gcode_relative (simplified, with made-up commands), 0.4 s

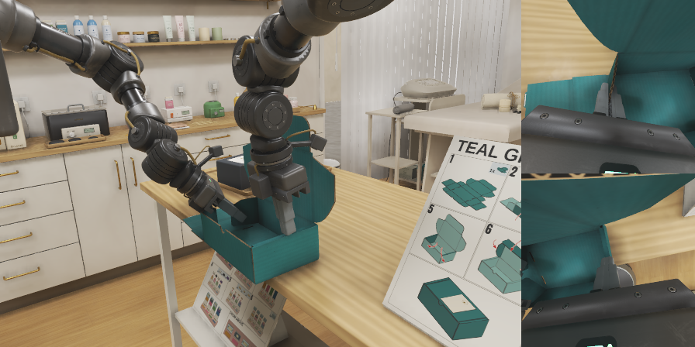R 510 -102 978, 20 0 -98, -1 -100 -1, 0. L 539 121 923, 69 -24 -69, -34 -94 -1, 2. Base. Camera 111 -651 1271, 52 81 -28, 84 -55 -5

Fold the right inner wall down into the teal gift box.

T1 G91 G1 X-0.1 Y-1.1 Z-1.1 A0.0 B-2.4 C0.0 S0.2
T2 G91 G1 X0.0 Y0.0 Z0.0 A0.0 B0.0 C0.0 S0.0
